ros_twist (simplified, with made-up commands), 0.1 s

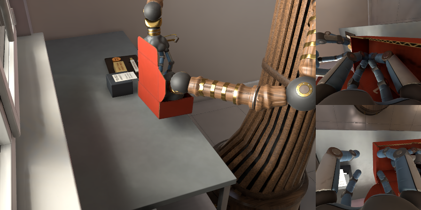R 569 -164 938, 1 18 -98, 68 72 13, 85, tips 0 -48 179, 48 0 179, 0 56 180, -48 0 179. L 577 -47 905, -5 -81 -59, -68 46 -57, 6, tips 0 14 178, 12 1 178, 1 -11 178, -11 2 178. Base. Camera 1021 1136 1675, -28 -78 -56, -94 33 0

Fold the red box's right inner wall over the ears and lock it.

right_twist: {linear: {x: 0.000, y: 0.000, z: 0.000}, angular: {x: 0.00, y: 0.00, z: 0.00}}
right_gripper: {position: 0.068}
right_thumb: {thumb_x: 0.000, thumb_y: 0.000, thumb_z: 0.000}
right_index: {index_x: 0.000, index_y: 0.000, index_z: 0.000}
right_middle: {middle_x: 0.001, middle_y: -0.018, middle_z: -0.008}
right_ring: {ring_x: 0.000, ring_y: 0.000, ring_z: 0.000}
left_twist: {linear: {x: 0.000, y: 0.000, z: 0.000}, angular: {x: 0.00, y: 0.00, z: 0.00}}
left_gripper: {position: 0.000}
left_thumb: {thumb_x: 0.000, thumb_y: 0.000, thumb_z: 0.000}
left_index: {index_x: 0.000, index_y: 0.000, index_z: 0.000}
left_middle: {middle_x: 0.000, middle_y: 0.000, middle_z: 0.000}
left_ring: {ring_x: 0.000, ring_y: 0.000, ring_z: 0.000}
cmd_vel: {linear: {x: 0.000, y: 0.000}, angular: {z: 0.00}}
